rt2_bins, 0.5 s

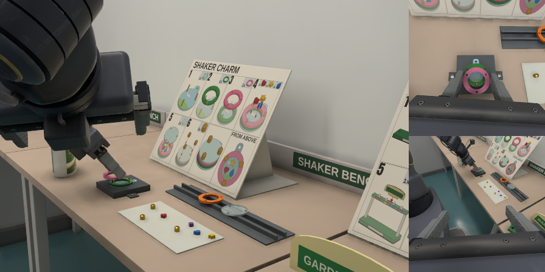R 279 -92 266, 25 82 -51, 96 -25 8, 110. L 433 432 52, 60 7 -80, 11 -99 0, 52. Camera 200 -570 370, 40 89 -23, 91 -41 1

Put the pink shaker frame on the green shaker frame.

0 128 128 128 128 128 128 0 133 129 127 128 128 128 143
